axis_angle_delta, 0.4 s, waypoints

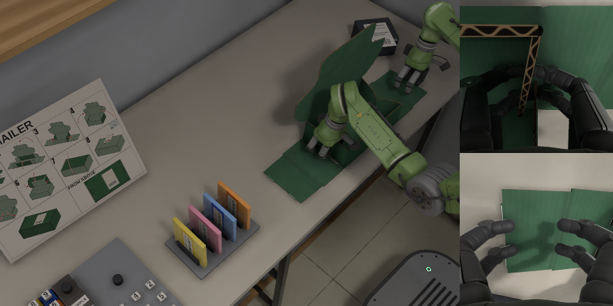R 512 -254 16, -3 20 -98, -13 97 20, 49, tips 19 -32 130, 18 32 131, -18 32 131, -18 -32 131. L 529 127 8, 14 -1 -99, 1 100 -1, 0, tips 19 -5 135, 18 -19 135, -18 -7 134, -18 7 135. Base. Camera 23 961 1237, 44 -41 -80, -68 -73 0

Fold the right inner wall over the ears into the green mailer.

right position: 0.6 -2.6 -0.2; rotation: 0.75 0.09 0.66 4.5; gripper: 4.9; thumb: 0.0 0.0 0.0; index: 0.0 0.0 0.0; middle: 0.0 0.0 0.0; ring: 0.0 0.0 0.0
left position: -0.4 0.0 -1.6; rotation: 0.81 0.46 0.37 0.7; thumb: 0.1 -1.5 -1.0; index: 0.0 1.8 -0.4; middle: 0.0 1.1 -0.5; ring: 0.0 -1.2 -0.6
base: 0.0 0.0 0.0
